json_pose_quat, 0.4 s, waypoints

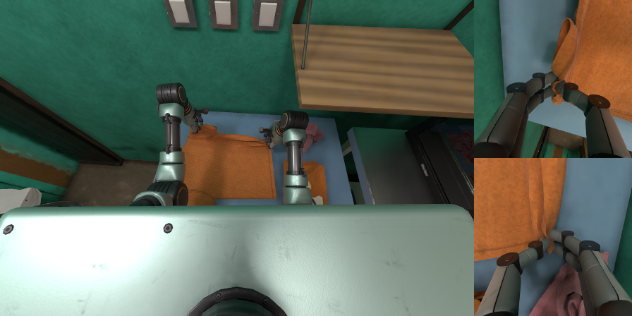R 517 -148 39, 28 19 -94, 96 0 28, 0, tips 0 -11 145, 12 3 147, -12 4 146. L 562 168 94, 22 -14 -97, -97 0 -23, 0, tips 0 11 145, 12 -2 147, -12 -2 146. Base. Head 0 65. Camera 115 -1 695, 42 0 -91, -1 -100 0
{"right": {"position": [0.517, -0.148, 0.039], "rotation": [0.034, 0.688, 0.705, 0.166], "gripper": 0.000, "thumb": [0.000, -0.011, 0.145], "index": [0.012, 0.003, 0.147], "middle": [-0.012, 0.004, 0.146]}, "left": {"position": [0.562, 0.168, 0.094], "rotation": [0.031, -0.696, 0.706, -0.129], "gripper": 0.000, "thumb": [0.000, 0.011, 0.145], "index": [0.012, -0.002, 0.147], "middle": [-0.012, -0.002, 0.146]}, "base": [0.000, 0.000, 0.000], "head": [-0.007, 1.130]}

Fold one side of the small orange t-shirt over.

{"right": {"position": [0.498, -0.148, 0.046], "rotation": [0.074, 0.669, 0.703, 0.228], "thumb": [0.000, 0.013, 0.132], "index": [0.012, -0.018, 0.135], "middle": [-0.012, -0.014, 0.136]}, "left": {"position": [0.502, 0.169, 0.109], "rotation": [0.054, -0.682, 0.705, -0.188], "gripper": 0.001, "thumb": [0.000, -0.012, 0.132], "index": [0.012, 0.017, 0.136], "middle": [-0.012, 0.013, 0.137]}}
